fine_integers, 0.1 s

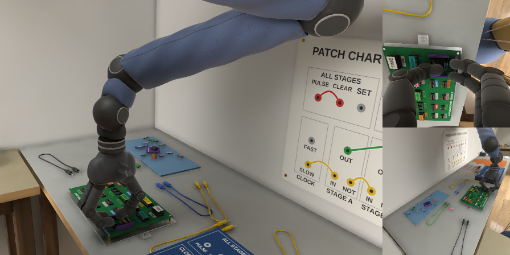R 363 -322 35, 0 0 -100, -73 69 0, 12, tips 0 -18 159, 15 16 160, -15 16 160. Camera -346 -635 507, 94 18 -30, 20 -98 4
36256,-32194,3454,12418,-28823,-12,1158,0,-1796,15866,1517,1606,16020,-1517,1619,16043

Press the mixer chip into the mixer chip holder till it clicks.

36226,-32173,3334,12431,-28816,-9,222,0,-1296,15866,1517,1159,16020,-1517,1180,16042
